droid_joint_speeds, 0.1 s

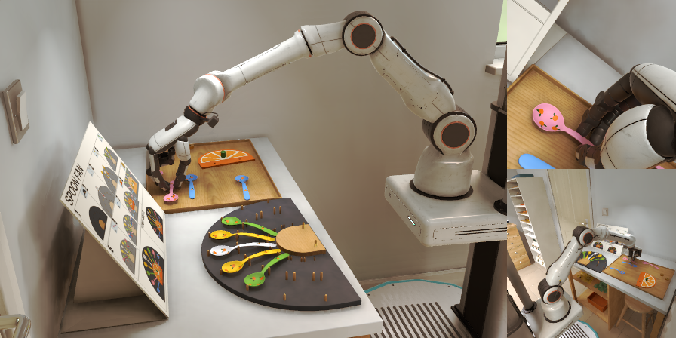R joints 10 38 77 9 34 -36, 820 -82 27, 0 -1 -100, 100 7 0, 7, tips 21 52 176, 33 81 178, 9 80 178, -14 58 90, -30 56 82. Torso joints 387. Base. Camera 732 1252 627, -10 -91 -39, -99 12 -2

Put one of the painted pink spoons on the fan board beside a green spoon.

[0.00, -0.03, -0.02, -0.04, 0.06, 0.02, 1.00, 0.002, -0.012, -0.003, 0.000, 0.000, 0.000, 0.000, 0.000, 0.000, 0.000, 0.002, -0.019, 0.001, 0.004, -0.017, 0.000, 0.000, 0.000, 0.00]
